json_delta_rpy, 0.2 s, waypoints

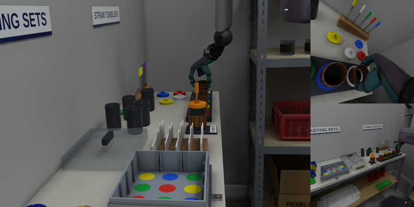R 433 -320 60, -6 -13 -99, 90 -45 0, 52, tips 15 10 124, 23 78 126, 6 77 125, -10 43 56, -22 41 51. Base. Camera 373 1251 385, 16 -95 -25, -99 -16 -5

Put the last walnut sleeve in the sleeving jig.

{"arm": {"position": {"x": 1.2, "y": 0.3, "z": -5.8}, "rotation": {"roll": -0.7, "pitch": 0.3, "yaw": 0.0}, "grip": 0.39, "thumb": {"thumb_x": 0.5, "thumb_y": 15.9, "thumb_z": -1.7}, "index": {"index_x": -0.7, "index_y": -8.4, "index_z": -1.0}, "middle": {"middle_x": -0.1, "middle_y": -7.3, "middle_z": -1.5}, "ring": {"ring_x": -0.1, "ring_y": 0.3, "ring_z": -0.2}, "little": {"little_x": 0.4, "little_y": 0.0, "little_z": 0.0}}, "base": {"forward": 0.0, "left": 0.1, "turn_left": 0.0}}
